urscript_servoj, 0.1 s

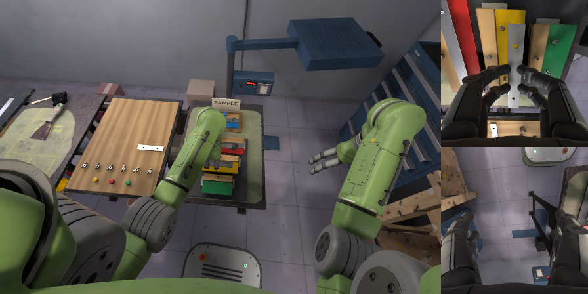R joints 18 -31 96 52 111 158 4, 434 -311 204, 0 0 -100, 0 100 0, 126, tips 18 -74 147, 18 74 147, -18 74 147, -18 -74 147. L joints -14 -28 84 42 42 -122 60, 459 103 81, 0 1 -100, -100 -7 0, 9, tips 18 11 145, 18 -14 145, -18 -14 145, -18 14 145. Torso joints 751. Base. Camera 101 11 783, 52 9 -85, 17 -99 0
servoj([0.3102, -0.5434, 1.6683, 0.9055, 1.9437, 2.7534, 0.0639]) # right
rq_move(0) # right
set_thumb([0.018, -0.074, 0.147]) # right
set_index([0.018, 0.074, 0.147]) # right
set_middle([-0.018, 0.074, 0.147]) # right
set_ring([-0.018, -0.074, 0.147]) # right
servoj([-0.2473, -0.4839, 1.4624, 0.7385, 0.7249, -2.1243, 1.0479]) # left
rq_move(238) # left
set_thumb([0.018, 0.011, 0.145]) # left
set_index([0.018, -0.014, 0.145]) # left
set_middle([-0.018, -0.014, 0.145]) # left
set_ring([-0.018, 0.014, 0.145]) # left
set_torso([0.751])
set_base([0.000, 0.000, 0.0000])

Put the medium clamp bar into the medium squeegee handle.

servoj([0.3106, -0.5447, 1.6689, 0.9063, 1.9442, 2.7537, 0.0635]) # right
servoj([-0.2931, -0.4567, 1.4491, 0.7144, 0.7201, -2.1044, 1.0821]) # left
rq_move(255) # left
set_thumb([0.018, -0.011, 0.132]) # left
set_index([0.018, 0.020, 0.124]) # left
set_middle([-0.018, 0.019, 0.125]) # left
set_ring([-0.018, -0.021, 0.123]) # left
